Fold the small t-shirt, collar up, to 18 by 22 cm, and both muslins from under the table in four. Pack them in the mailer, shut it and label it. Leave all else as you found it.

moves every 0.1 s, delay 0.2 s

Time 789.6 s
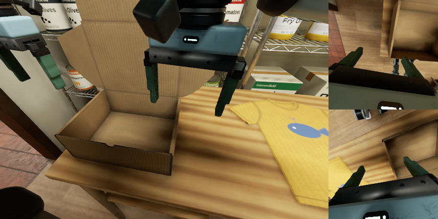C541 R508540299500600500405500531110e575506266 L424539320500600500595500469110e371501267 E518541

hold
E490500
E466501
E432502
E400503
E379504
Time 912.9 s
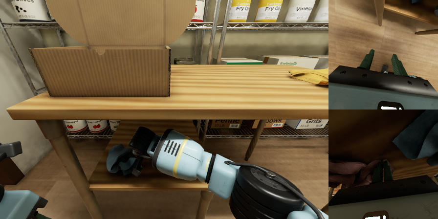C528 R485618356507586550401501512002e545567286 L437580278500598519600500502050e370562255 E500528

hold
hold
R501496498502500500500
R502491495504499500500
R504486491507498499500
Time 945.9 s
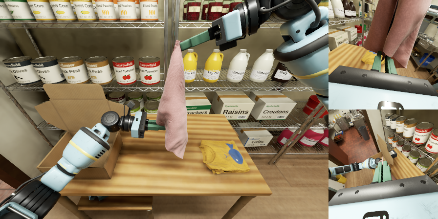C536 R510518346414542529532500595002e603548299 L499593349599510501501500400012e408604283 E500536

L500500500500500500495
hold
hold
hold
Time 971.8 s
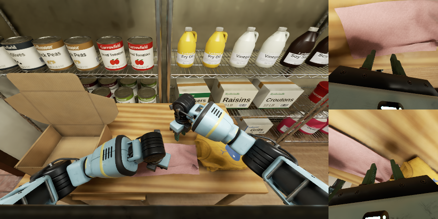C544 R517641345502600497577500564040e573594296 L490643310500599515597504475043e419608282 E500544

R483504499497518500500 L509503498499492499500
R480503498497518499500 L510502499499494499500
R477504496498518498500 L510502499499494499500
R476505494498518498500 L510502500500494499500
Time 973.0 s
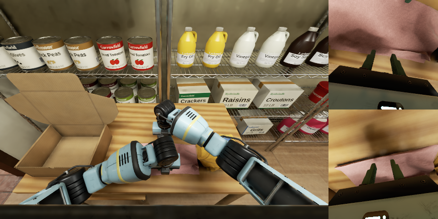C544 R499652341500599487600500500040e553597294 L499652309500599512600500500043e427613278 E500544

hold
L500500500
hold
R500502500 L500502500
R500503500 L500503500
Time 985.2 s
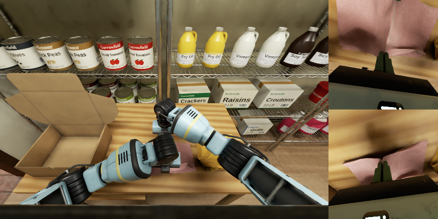C544 R499644341500599488600500499003e556594297 L498644310500599513600500499002e427609283 E500544

R503473504500503500500e509480512 L499473504499503500500e497477520
R503476503500503500500e508481511 L499476504500503500500e496476519
R503477504500503500500e507481510 L499478505500503501500e496476518
R503480505500504500500e507482509 L499480505500504501500e496475517
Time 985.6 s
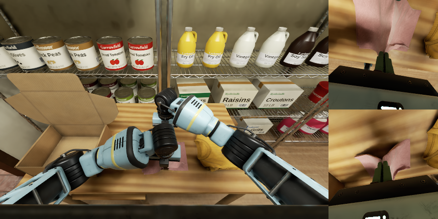C544 R500633343499599488600500495003e560586302 L498633311500599512600500495002e425599292 E500544

R503483505500505501500e508484508 L498483506500505501500e495475516
R504485506500508502500e509489505 L498485507500508502500e495474515
R505485507500510503500 L498485508500510502500e496472515
R506486507501511503500 L497486510501510503500e495471513
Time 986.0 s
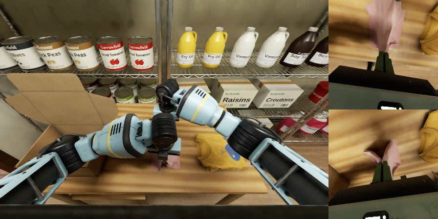C544 R501625345498599488599501488003e563580305 L498625314500599513599502488002e424588299 E500544

R507487507501511503500 L496487511501511503500e495471512
R508488508501511503500 L497487512501511503500e496472511
R509489509501511502500 L496489513501511503500e497478508
R510489510501511502500 L496489514501511503500
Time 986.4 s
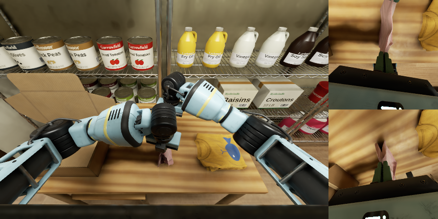C544 R504619348491599490596506472003e567579305 L496619318498599514596506472002e422576304 E500544

R510489510501510503500 L497490514501511502500
R510492509501511503500 L497492515501510502500
R510493510501511503500 L497493516501510503500
R510496510501511503500 L498495516501511503500
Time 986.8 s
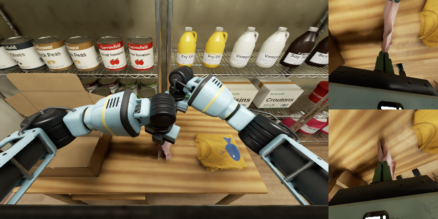C544 R508614352486599494590510458003e571578305 L495614324497599516590510457002e421570306 E500544

R509497511501511503500 L499497516501511503500
R508498511502510503500 L499499517502510503500
R508500512503510503500 L499499517504510503500
R509501512504510503500 L499500519505510504500
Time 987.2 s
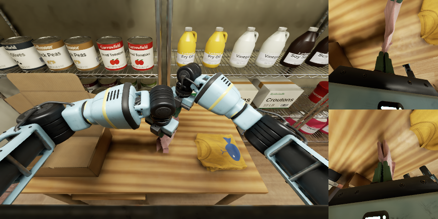C544 R512612357481598498581515444003e575578304 L494612331495598518582514444002e422567307 E500544

R508500512504509503500 L500500518504509504500
R505500507503506502500 L500500512502506502500
R502500503
hold
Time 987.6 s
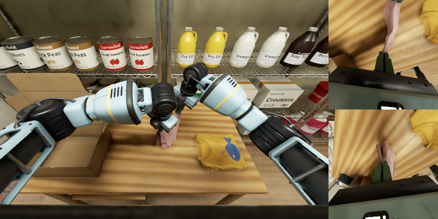C544 R515612361477597506572521434003e578579303 L494612338493597524572522434002e423565308 E500544

hold
hold
R504500505501504502500 L501500509502504502500
R508500511503508503500 L501500518504508503500
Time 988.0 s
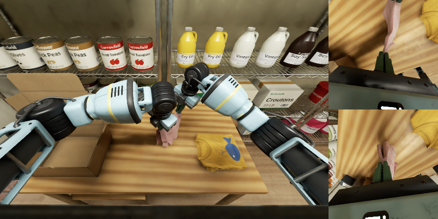C544 R516612362477597507572522434003e578579303 L494612339493597525572522434002e423565308 E500544

R510500514504510504500 L501500522504510503500
R508500514504510504500 L501500523504510503500
R508500514504510503500 L501500524504510504500
R508500515504510503500 L501500524504510504500
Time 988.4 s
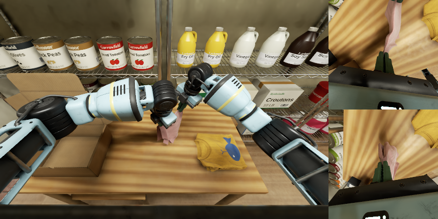C544 R518612366474596514563528427003e581580302 L494612346493595530563528427002e424563308 E500544

R508500515505510504500 L501500524505510503500
R507500515505510504500 L502500524505510503500e505493502
R505500515504510503500 L502500524504510504500
R505500516504510503500 L502499524504510503500
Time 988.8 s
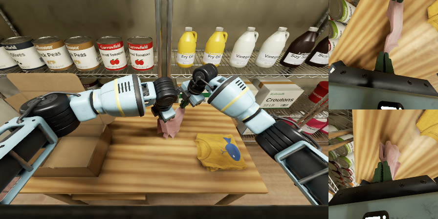C544 R522612373472593524550535421003e583582301 L494612356493593537550535421002e427561309 E500544

R504500517505509503500 L501500524505509502500
R504501517506508502500 L501500525506507502500
R503501517507507502500 L502500525507507502500
R503500517507507502500 L502500524507507501500
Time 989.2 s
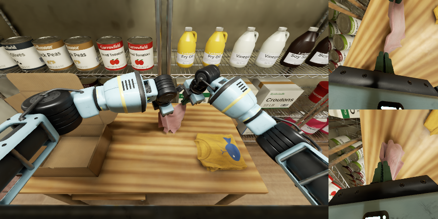C544 R524612380472590534537543417003e583582301 L495612367494590544537543417002e429559309 E500544

R504500517507507502500 L502501524507507501500
R504500518507507501500 L501501525507507501500
R503502518507507501500 L502501525507507502500
R503501518507507501500 L502501525507507502500
